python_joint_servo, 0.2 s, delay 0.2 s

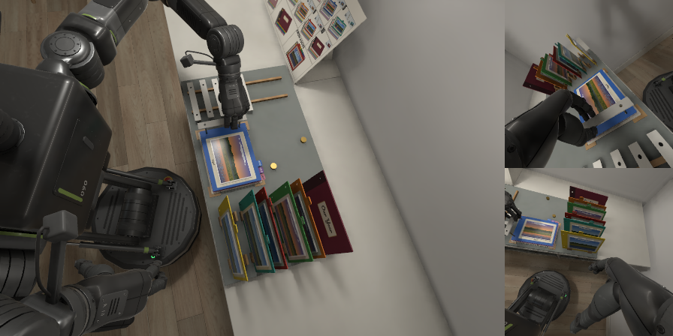R joints 131 64 -72 130 127 -102 84, 251 -189 1104, -42 22 -88, 90 -1 -44, 96, tips 15 -12 123, 23 106 124, 6 106 125, -10 40 66, -22 39 60. L joints 88 77 -81 122 107 -58 -30, 385 236 890, -1 -1 -100, -34 94 -1, 16, tips 14 -32 125, 24 -63 126, 6 -63 125, -10 -42 57, -22 -42 51. Torso joints 214. Base. Camera 426 -155 1592, 6 33 -94, 99 8 9
right.servo_j([2.291, 1.117, -1.260, 2.277, 2.213, -1.773, 1.460])
right.gripper.move(0.096)
right.move_thumb(0.015, -0.012, 0.123)
right.move_index(0.023, 0.106, 0.124)
right.move_middle(0.006, 0.106, 0.125)
right.move_ring(-0.010, 0.040, 0.066)
right.move_little(-0.022, 0.039, 0.060)
left.servo_j([1.541, 1.348, -1.418, 2.127, 1.873, -1.021, -0.530])
left.gripper.move(0.016)
left.move_thumb(0.014, -0.032, 0.125)
left.move_index(0.024, -0.063, 0.126)
left.move_middle(0.006, -0.063, 0.125)
left.move_ring(-0.010, -0.042, 0.057)
left.move_little(-0.022, -0.042, 0.051)
torso.move(0.214)
base.move(0.000, 0.000, 0.000)

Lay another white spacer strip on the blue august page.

right.move_middle(0.005, 0.106, 0.125)
right.move_ring(-0.010, 0.040, 0.067)
right.move_little(-0.021, 0.038, 0.060)
left.servo_j([1.531, 1.343, -1.420, 2.108, 1.894, -1.016, -0.536])
left.gripper.move(0.001)
left.move_thumb(0.016, -0.041, 0.122)
left.move_index(0.023, -0.059, 0.125)
left.move_middle(0.006, -0.060, 0.124)
left.move_ring(-0.011, -0.042, 0.057)
